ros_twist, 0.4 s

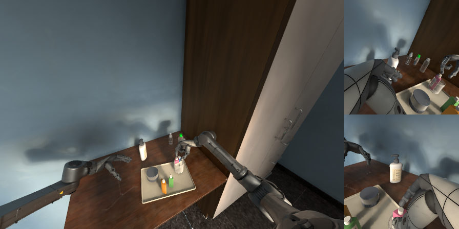R 623 -262 135, -18 48 -86, 91 42 5, 14, tips 15 29 134, 16 72 136, 7 46 79, -11 43 71. L 650 70 143, -36 -73 -57, -90 44 1, 104, tips 9 10 133, 25 -112 135, 6 -113 135, -11 -113 131. Base. Camera 142 -32 742, 82 -30 -48, -35 -94 0

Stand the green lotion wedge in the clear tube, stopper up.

right_twist: {linear: {x: -0.143, y: 0.121, z: 0.000}, angular: {x: 0.30, y: 0.27, z: 0.28}}
right_gripper: {position: 0.014}
right_thumb: {thumb_x: 0.000, thumb_y: 0.000, thumb_z: 0.000}
right_index: {index_x: 0.000, index_y: 0.000, index_z: 0.000}
right_middle: {middle_x: 0.000, middle_y: 0.002, middle_z: 0.002}
right_ring: {ring_x: 0.000, ring_y: 0.000, ring_z: 0.000}
left_twist: {linear: {x: 0.000, y: 0.000, z: 0.000}, angular: {x: 0.00, y: 0.00, z: 0.00}}
left_gripper: {position: 0.104}
left_thumb: {thumb_x: 0.000, thumb_y: 0.000, thumb_z: 0.000}
left_index: {index_x: 0.000, index_y: 0.000, index_z: 0.000}
left_middle: {middle_x: 0.000, middle_y: 0.000, middle_z: 0.000}
left_ring: {ring_x: 0.000, ring_y: 0.000, ring_z: 0.000}
cmd_vel: {linear: {x: 0.000, y: 0.000}, angular: {z: 0.000}}
